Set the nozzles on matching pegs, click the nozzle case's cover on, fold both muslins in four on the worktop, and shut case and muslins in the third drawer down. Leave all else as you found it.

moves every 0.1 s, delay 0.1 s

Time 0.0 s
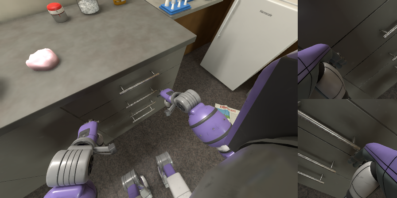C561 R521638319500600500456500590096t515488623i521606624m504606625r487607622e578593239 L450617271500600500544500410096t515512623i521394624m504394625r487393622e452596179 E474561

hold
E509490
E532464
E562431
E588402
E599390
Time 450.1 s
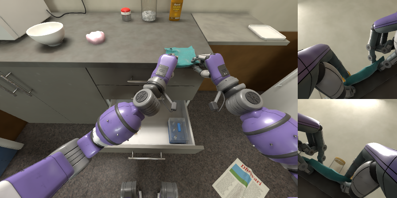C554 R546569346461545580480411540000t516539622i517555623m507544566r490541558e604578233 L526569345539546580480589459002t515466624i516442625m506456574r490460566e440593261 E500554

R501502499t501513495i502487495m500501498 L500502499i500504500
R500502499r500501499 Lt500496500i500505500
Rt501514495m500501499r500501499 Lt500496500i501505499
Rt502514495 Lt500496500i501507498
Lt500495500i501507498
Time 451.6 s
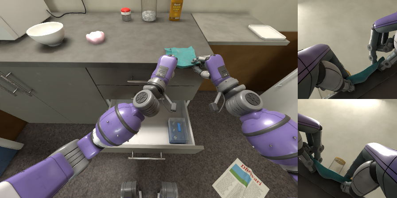C554 R546569345461545580480411540000t515539623i516555624m507545563r490543555e604579232 L526570345539546580480589459000t515460626i517447626m506456570r490460562e440593260 E500554

R500493500498500500500 L500494500498500499500m500500497r500500497
R500488499496500500500 L500488499496500500500m500500497
R500483498494500500500 L500482498494500500500m500500497r500499497
R500480497492500500500t502516494e530450515 L500479497493500500500m500500497
R500478495492500500500e527447514 L499478497492500500500r500499498
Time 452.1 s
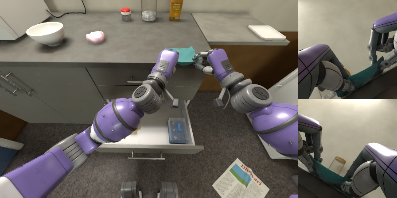C554 R546563344461552576480414548000t515540623i516555624m507545563r490543555e615563237 L526563344539552576481585452000t515460626i517447626m506456565r490459557e439589266 E500554

R500479494492500500500 L499479496492500500500m500499498r500499499
R499482493492500500500 L499481493492500500500r500499499e500487517
R499483492492500500500 L499482491492500500500r500499499
R498483490492499500500 L498483490492500500500
R498484490492499500500 L498485490493500500500
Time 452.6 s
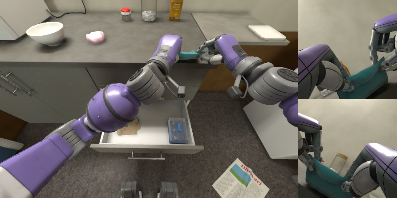C554 R546554340461561569480422559000t515540623i516555624m507545563r490543555e622545240 L525554340539562568481578441000t515460626i517447626m506455563r490457556e439584273 E500554

R498484490493500500500 L498484490493500500500
R498485490493500500500 L499485491493500501500
R498488492494500500500 L499488492494500501500e503488513
R499493495496500500500 L499492495496500500500e498489511
R499496497
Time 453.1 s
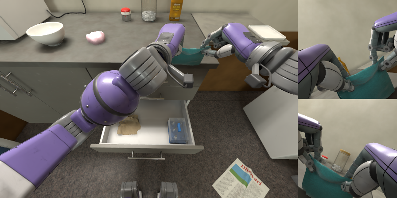C554 R545547335461569561480429568000t515540623i516555624m507545563r490543555e624534239 L524547335538569561480571432000t515460626i517447626m506455563r490457556e442579279 E500554

L500499500499500500500
hold
L500500500
hold
hold
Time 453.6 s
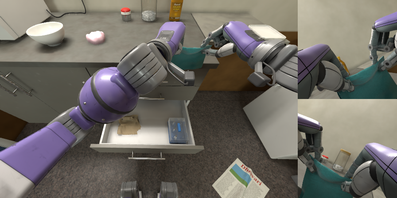C554 R545546335461570560480430568000t515540623i516555624m507545563r490543555e624533239 L524547335539570560480570431000t515460626i517447626m506455563r490457556e442578280 E500554

hold
hold
hold
hold
hold
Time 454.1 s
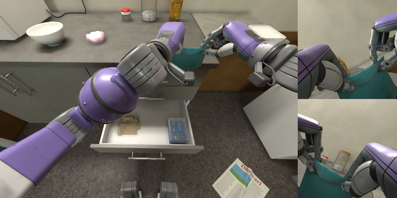C554 R545546335461570560480430568000t515540623i516555624m507545563r490543555e624533239 L524547335539570560480570431000t515460626i517447626m506455563r490457556e442578280 E500554

hold
hold
hold
hold
hold
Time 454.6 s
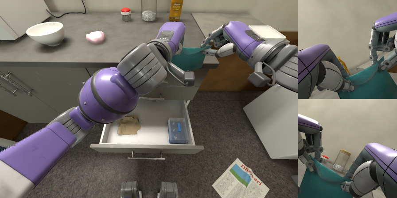C554 R545546335461570560480430568000t515540623i516555624m507545563r490543555e624533239 L524547335539570560480570431000t515460626i517447626m506455563r490457556e442578280 E500554

hold
hold
hold
hold
hold
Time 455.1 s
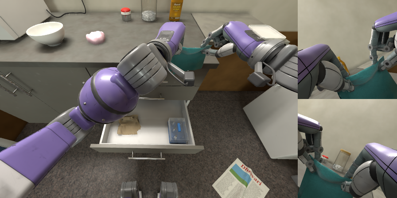C554 R545546335461570560480430568000t515540623i516555624m507545563r490543555e624533239 L524547335539570560480570431000t515460626i517447626m506455563r490457556e442578280 E500554

hold
hold
hold
hold
hold
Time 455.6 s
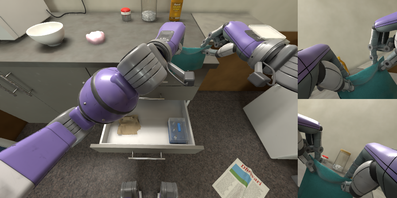C554 R545546335461570560480430568000t515540623i516555624m507545563r490543555e624533239 L524547335539570560480570431000t515460626i517447626m506455563r490457556e442578280 E500554

hold
hold
hold
hold
hold
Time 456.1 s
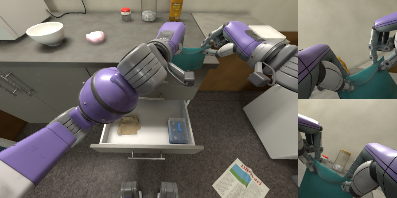C554 R545546335461570560480430568000t515540623i516555624m507545563r490543555e624533239 L524547335539570560480570431000t515460626i517447626m506455563r490457556e442578280 E500554

hold
R500501500499500500500 L500500499
R498503496497500500500 L498502496497500500500
R495506492495500500500 L495506492495500500500
R492510487492500499500 L491509488492500500500
R489513484490500499500 L489513485490500500500
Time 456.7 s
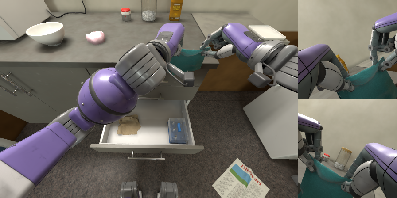C554 R544548333461572557480433571000t515540623i516555624m507545563r490543555e624533239 L523548333539572557480567429000t515460626i517447626m506455563r490457556e441578280 E500554

R488517487491501500500 L489518487491500500500
R489522491492501500500 L489523491492500500500
R489527495494501499500 L489526496493501500500
R489530498494502498500 L489529498494501500500e481508484
R490529499495502498500 L490530499495500500500e481507484
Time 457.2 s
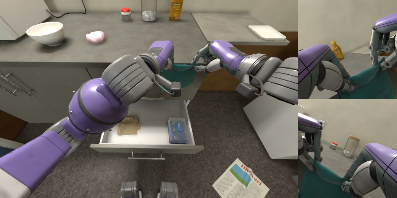C554 R538558327463580546481444581000t515540623i516555624m507545563r490543555e623537242 L517559327539580545480555419000t514460626i517447626m506455563r490457556e436583274 E500554

R490529499495502498500 L490530499495500500500
R490529499495502498500 L490529499495500500500
R489531499495502498500 L490530499495500500500
R489531500495502499500e490519510 L490531499495501500500
R490530499495502499500e490517509 L490530499495501499500
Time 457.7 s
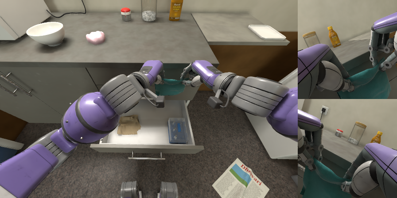C554 R532575326467586540482453586000t515540623i516554624m507545563r490543555e618549248 L512575326539584537480547414000t514460626i517447626m506455563r490457556e427587265 E500554

R490529499495502498500e489519509 L489531500495500499500
R489531498495502498500e488521508 L489531499495500500500
R490529497495502498500e488519506 L490529497495500500500
R491529495495502499500e489518502 L491529495495500500500
R492528491495502499500e490516500 L492528491496501500500
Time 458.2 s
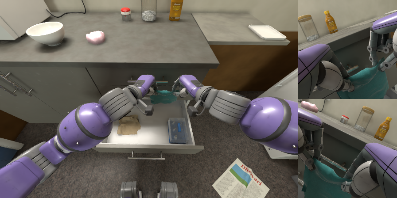C554 R527591325471590533484462591000t514540623i516554624m507545563r490543555e613559252 L506591325540587529479539410000t514460626i517447626m506455563r490457556e420588256 E500554

R492527487496502498500e492515498 L492527487496501500500
R493526485496502498500e492514497 L493526485496500499500
R493526484496502498500 L494526484496500499500
R494526483496502498500 L494526483496500500500
R494526483496502498500 L494526483496500500500
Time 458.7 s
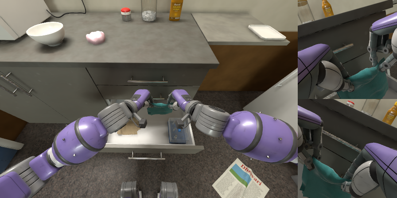C554 R523606318475593526487470594000t514540623i516554624m507545563r490543555e608567251 L502606318542588522479533408000t514460626i517447626m506455563r490457556e414590246 E500554

R493526483496501498500 L494526482495501500500e491499484
R493526483496501498500 L493526482495501500500e490498485
R494526483496502498500 L493526483496500499500e492499485
R494527483496502498500 L494527483496500499500e494499484
R494525484496502498500 L494526484496500500500
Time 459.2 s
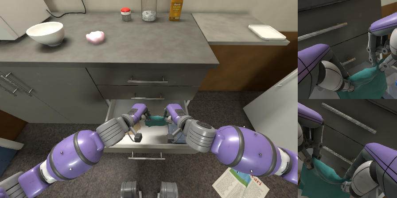C554 R519622307479596520489478597000t514540623i516554624m507545563r490543555e602576246 L499622307542590514479525406000t514460626i517447626m506455563r490457556e409589235 E500554

R494524484496501498500 L494524485496500500500
R494521486496501498500 L495520487497500500500
R496514491e495505499 L496514491498500500500
R498507496 L498507495
hold
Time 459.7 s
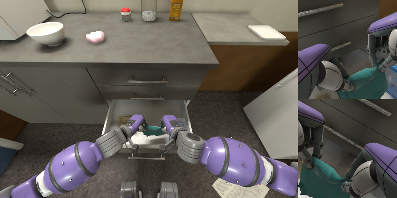C554 R517633301482597515490484598000t514540623i516554624m507545563r490543555e599580244 L496633300543590509479520404000t514460626i517447626m506455563r490457556e408590229 E500554

L500500500
hold
R501500500
hold
hold
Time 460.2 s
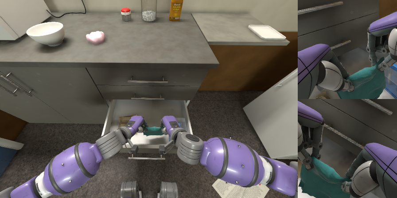C554 R517633301482597515490484598000t514540623i516554624m507545563r490543555e599580244 L496633300543590509478520404000t514460626i517447626m506455563r490457556e408590229 E500554

hold
hold
hold
hold
hold
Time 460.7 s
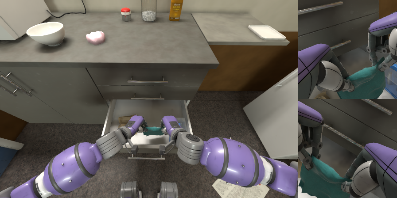C554 R517633301482597515490484598000t514540623i516554624m507545563r490543555e599580244 L496633300543590509478520404000t514460626i517447626m506455563r490457556e408590229 E500554

hold
R499504498499501500500 L500504499499500500500
R499509497498501500500 L499509497498500500500
R499514495497500500500 L499514495497500500500
R499518495497499500500 L499518495497500500500
R499519496497500500500 L499519496497500500500
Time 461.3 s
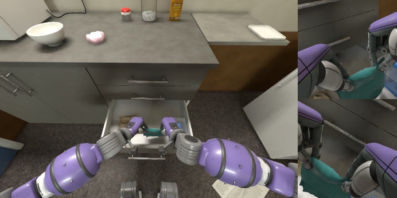C554 R517636299482598512491486599000t514540623i516554624m507545563r490543555e598581243 L496636299543590507478517404000t514460626i517447626m506455563r490457556e409590229 E500554

R499519498497500500500 L499519498497500500500
R500518503497500500500 L499518502497500500500
R500517507497500500500 L500517507497500500500
R500512513496500500500e495500513 L500513513495500500500
R500508517494500500500 L500508517494500500500
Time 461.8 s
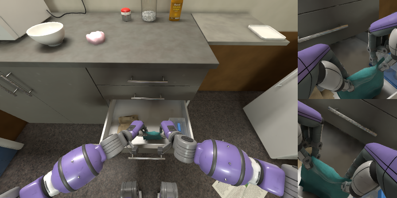C554 R516646299482598507491492599000t514540623i516554624m507545563r490543555e596584243 L496646299543590501478512403000t514460626i517447626m506455563r490457556e411591230 E500554

R500505520494500500500 L500505520494500500500
R500505520494500500500 L500505520494500500500
R500506520494500500500 L500506520494500500500e503495527
R500507520494500500500 L500508519494500500500e504494526
R500508519494500500500 L500509519494500500500
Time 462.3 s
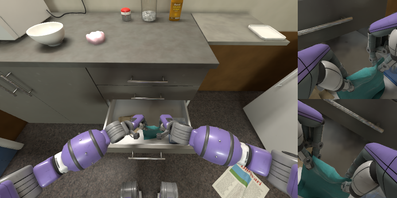C554 R516650309482598496491503600000t514540623i517554624m507545563r490543555e592583252 L496650309543590491478501402000t514460626i517447626m506455563r490457556e412590243 E500554

R500510519494500500500 L500510519494500500500
R500512518494500500500 L500511518494500500500
R500512516495500500500 L500512515494500500500
R501513515495500500500 L500514515495500500500
R501514514494500500500 L500514514495500500500
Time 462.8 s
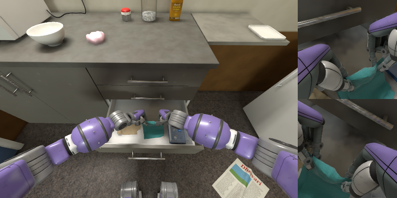C554 R516656319482597484491515598000t514540623i517554624m507545563r490543555e585582262 L496657319543588480478489403000t514460626i517447626m506455563r490457556e418587257 E500554

R500515513494500500500 L500515513494500501500
R500516512494500500500 L500517512494500501500
R500517511495500500500 L500518511494500500500
R500517510495500500500e484499513 L500517510495500500500
R500518510495500500500e482499513 L499518510495500500500
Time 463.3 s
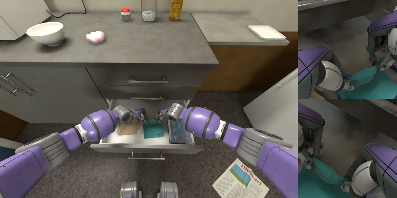C554 R516664325482595474490524597000t514540623i517554624m507545563r490543555e579582267 L496665324543586471478479405000t514460626i517447626m506455563r490457556e425586264 E500554

R500517509495500500500e481500511 L499518509495500500500
R500515506496500499500e483501508 L500515507496500500500
R500510505497500499500 L500510504497500501500
L500505502
R501502501
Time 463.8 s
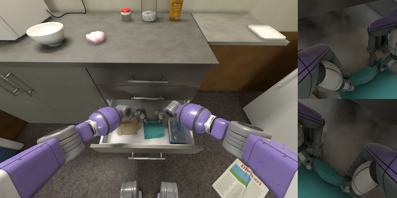C554 R516672329483593466490533594000t514540623i517554624m507545563r490543555e570582273 L496673328543583464478471407000t514460626i517447626m506455563r490457556e435586270 E500554

hold
hold
R499500500501500500500 L500501501501500500500t503474490
R499500501502500500500i503485494 L500500502502500500500t502479492i503519492m500501502r500500502
R500501502503500500500t502511496i502489496m500500502r500499502 L501500502503500500500t501493496i501506497m500500506r500502506
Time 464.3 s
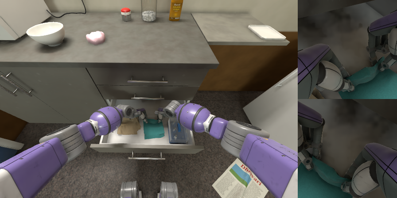C554 R516672329483593467490532594000t514540623i517554624m507545563r490543555e570582272 L496673329542584465478472407000t514460626i517447626m506455563r490457556e436586270 E500554

R500500502t501501499i500499499m500499504r500499505 L500500502503500500500t501497498i500503499m500501510r500501507
R500500503503500500500t500494501i498506501m500499509r500498509 L500500502502500500500t500503498i498496499m500501509r500500506
R500499503503500500500t500494501i498506501m500499508r500498508 L501499503502499500500t501501499i499498500m500500505r500501505
R499500502503500500500t500490501i498509501m500500504r500499505 L501499503503500500500t501506499i499492499m500500502
R499499502t500495500i499504500m499500502r500500502 L500499502503500500500t500503500i499496500
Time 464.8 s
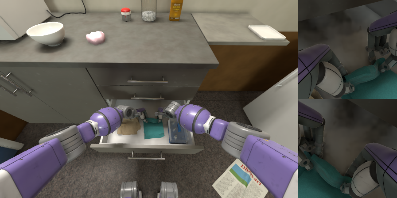C554 R516673330483594471490528596000t515536624i516559625m507543571r490541564e570583272 L496673330542585469478476405000t515462624i516445626m506457574r490459564e436586270 E500554

R499499502503500500500t500495500i499505500m499500502r500500501 L500499502503500500500t500507500i499493500
R500499503503500500500t500498500i500502500 L501499503503500500500t500503500i500497500
R501499503504500500500t500497500i500503500m500500502 L500498503504500500500t500507500i500494500
R501497503506500500500t500497500i500503500 L500497503506500500500t500502500i500498500
R500496503507500500500 L500496503507500500500t500505500i499495500
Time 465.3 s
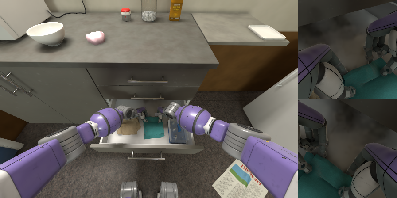C554 R516672332483596476490522597010t515529624i515564625m506544574r490540566e571583271 L496672331542587474478482404007t515469624i516438625m506456574r490460566e435586269 E500554

R500495504507500500500t500498500i499503500 L501495503506500500500t500502500i499497500
R499495504507500500500 L501495504506500499500t500504500i500496500
R500495502507500500500t500498500 L500494503507500499500
R500488497509500500500i500501500 L500487497510500500500i500498500
R500480491511500500500i500501500 L501480491512500500500t500502500
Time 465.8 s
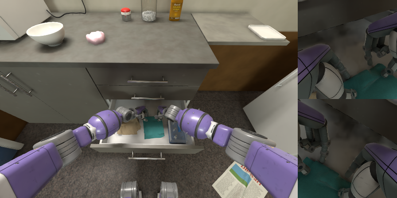C554 R516669334483598489490509599015t515526624i515568625m506544575r490540566e573585267 L496670334543589485478494403015t515474624i515432625m506456574r490460566e432587266 E500554

R500476489513500501500 L501476489513500500500e483512468
R500475489513500501500e518504478 L499475489513500500500e486511468
R500474488511500500500e517501481 L499474488511500500500e488509469
R500473487509501500500e515499484 L500473488508500500500
R500473487507500500500e514499486 L500473488507500500500
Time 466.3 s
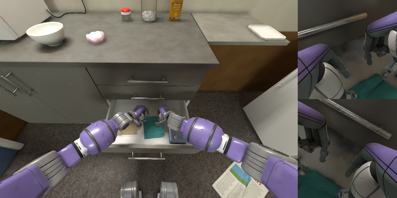C554 R516657330482598510490488599017t515525624i515569625m506544575r490540566e583587256 L496657329543590505478516404017t515476624i515431625m506456574r490460566e424593250 E500554

R500472488506500500500e513498487 L500472487507500500500
R500472487506500500500e512498488 L500472487507500500500
R500474488506500500500e511497489 L500474488506500500500
R500484492504500500500 L500484492
hold
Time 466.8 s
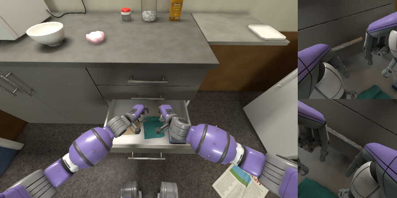C554 R516641323482596524491475596017t515525624i515569625m506544575r490540566e590586248 L496641322542589517478528407017t515476624i515431625m506456574r490460566e419595237 E500554

hold
hold
hold
hold
R504494498500497499500t500498500i500502500 L499498496501500502500t500498500i500502500
R508487496501493497500t500497500i500504500 L499496491501500505500t501491498i501509498m500500498r500500499
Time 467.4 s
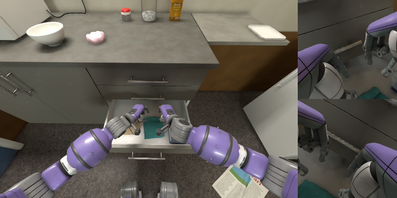C554 R516640323482595524491474596017t515525624i515569625m506544575r490540566e590586248 L496641322542589517478528407017t515476624i515431625m506456574r490460566e419595237 E500554

R513481495501490496500t500496500i500504500 L498493485501499508500t500498500i500502500m499500500r500500501
R516478494501488496500 L497491483502499510500t501487497i502513497m500500498r500500499
R518474493501487495500t501495500i500504500 L496490481502499511500t499502501i499498501m500500501r500500501
R518474492501487495500t501497500i500503500 L497490481502499511500t500498500i500503500
R519474492501487495500t500494500i500505500 L497491481501499511500t501485495i502515494m500500499r500500498
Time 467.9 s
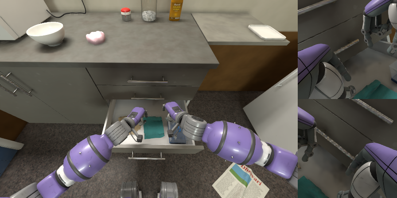C554 R523630320485596523472474592023t515520624i515573625m506544575r490540566e602575249 L494637315529594520475528407002t516466623i517441624m506456573r490460565e420596230 E500554

R520477492501488496500t500497500i500502500 L497491481501499511500t500499501i500501501m500500501r499500500
R525480491501490497500t500494500i500506500 L497492480502499509500t500501501i500499501r500500501
R530482489501492498500t500498500i500502500e526461487 L497494478502499508500t500502501i500498501m500500497r500500497e500500484
R534485487501493500500t500494500i500507500 L497498475503498506500t499502501i499498501m500500501r500500501e499499480
R537486487501494501500t500498500i500502500 L498501472503498503500t500495499i500505499m499500500r500499500
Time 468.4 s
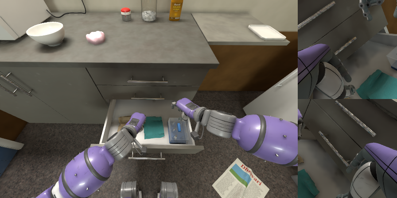C554 R538617314487597523451474583033t515514624i515580625m506544575r490540566e618552244 L491632303510597524472526407000t515464623i517444624m506456572r490460564e421596220 E500554

R538488487501495501500t500493500i500507500 L499504469504497501500t502481493i503518492m500500499r500499499
R538487487501495501500t500498500i500501500 L499505468504497500500t500498501i500500501m500500501r500500501
R536488487500495501500t500493500i500506500 L499506468504497499500t500496499i500502499m501500500r500501500
R537488487500495500500t500498500i500501500 L498506467504497498500t500505502i499494502m500500502r500501502
R537488487501495500500t500493500i500507500 L499505468504497499500t500499501i500501501r500500501e501488464
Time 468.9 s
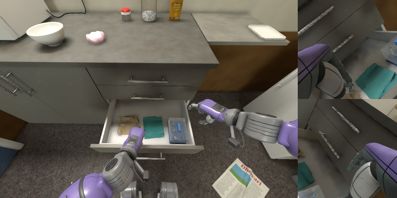C554 R558610307483596523443472577044t515507624i515587625m506544575r490540566e626531231 L491634286508594532477533408000t515460623i517447624m507457573r490460565e421593200 E500554

R536488488501495501500t500498500i500502500 L499505469504497499500i500499502e501487468
R529490490501496501500t500494500i500506500 L499505475504498499500t500497501i500503501
R519494492 L499504483t500497500i500503500
R510497496500499500500 L499502492501499500500t501487495i502515494m500500499r500500499
L500501498t504468484i507532482m500500497r500500497
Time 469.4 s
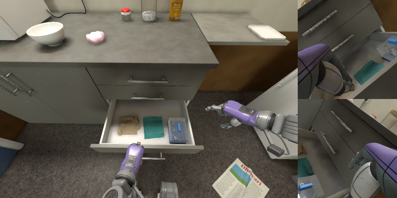C554 R572605302481595523439470573053t515500624i515593625m506544575r490540566e626520225 L490636274508592538481539410000t515460625i516446626m506457574r490460566e422588189 E500554

Lt505463479i508537477
Lt504471485i506528484m500500497r500500497
L500500500t503480491i504520491m500500497r500500497
Lt503490495i502511495m500500497r500500497e488503515
Lt502499498i501502499m500500497r500500497e478504531
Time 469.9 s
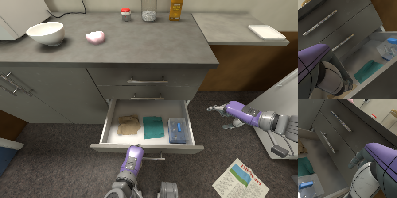C554 R573605302481595523438470573055t515499624i515594625m506544575r490540566e626519225 L490637273508592538482539410000t513457623i517449625m506456570r490460562e422588188 E500554

Lt502500499i502501500m500500497r500499497e475504538
Lt501499499i501501500m500500497e479503539
Lr500499499e482502539
Lm500499500r500499501e485501539
Li500502499m500500502e488500540
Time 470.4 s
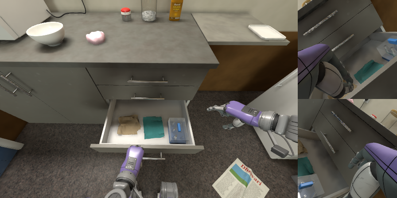C554 R573605302481595523438470573055t515499624i515594625m506544575r490540566e626519225 L490636273508592538482539410000t514459623i518448626m506456566r490459558e411589206 E500554

Le491499539
Li500502499r500500501e494498539
Le496497539
L501500500e499496539
Le502496538
